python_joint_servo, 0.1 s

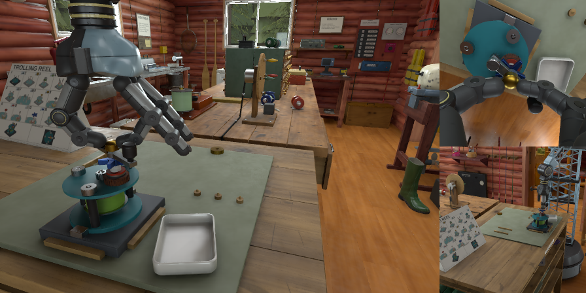R joints -27 78 -41 80 62 47 127, 813 24 1069, -1 -1 -100, -96 -28 1, 15, tips 0 -23 157, 30 118 162, 0 15 160, -30 117 164. Torso joints 936. Camera 551 377 1223, 21 -91 -35, -97 -23 1
arm.servo_j([-0.478, 1.360, -0.723, 1.404, 1.087, 0.812, 2.223])
arm.gripper.move(0.015)
arm.move_thumb(0.000, -0.023, 0.157)
arm.move_index(0.030, 0.118, 0.162)
arm.move_middle(0.000, 0.015, 0.160)
arm.move_ring(-0.030, 0.117, 0.164)
torso.move(0.936)

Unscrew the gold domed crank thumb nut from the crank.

arm.servo_j([-0.369, 1.284, -0.532, 1.399, 0.846, 0.702, 1.914])
arm.gripper.move(0.000)
arm.move_thumb(0.000, -0.017, 0.155)
arm.move_index(0.030, 0.110, 0.168)
arm.move_middle(0.000, 0.005, 0.154)
arm.move_ring(-0.030, 0.115, 0.166)
torso.move(0.935)
